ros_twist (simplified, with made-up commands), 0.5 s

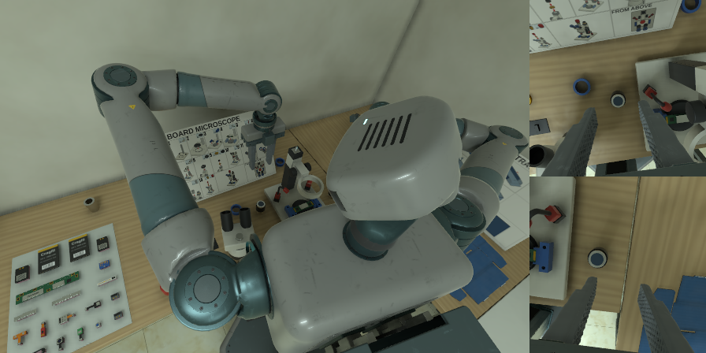R 458 -357 172, 0 0 -100, 17 -98 0, 53. L 507 12 251, 1 0 -100, 17 -98 1, 53. Base. Camera -62 220 909, 59 -24 -77, -29 -95 8

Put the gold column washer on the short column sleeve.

right_twist: {linear: {x: 0.000, y: 0.000, z: 0.000}, angular: {x: 0.00, y: 0.00, z: 0.00}}
right_gripper: {position: 0.053}
left_twist: {linear: {x: -0.054, y: 0.224, z: -0.150}, angular: {x: 0.00, y: 0.01, z: -0.02}}
left_gripper: {position: 0.053}
cmd_vel: {linear: {x: 0.000, y: 0.000}, angular: {z: 0.000}}
